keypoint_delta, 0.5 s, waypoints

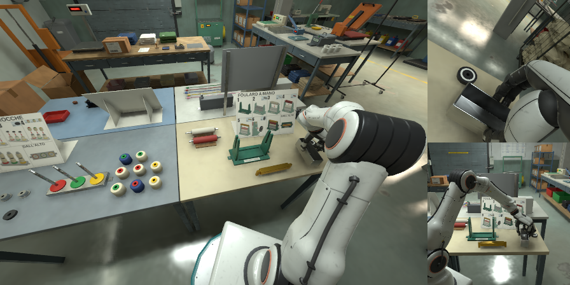R 565 644 534, 1 100 1, 100 -1 8, 52, tips 22 30 176, 33 103 178, 8 103 178, -14 58 81, -31 59 73. Base. Camera 1542, 0 74 67, 100 0 0

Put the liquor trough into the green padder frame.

R447406503518500485482500515t502531493i498484497m499484495r500502498l500501499 B500500500
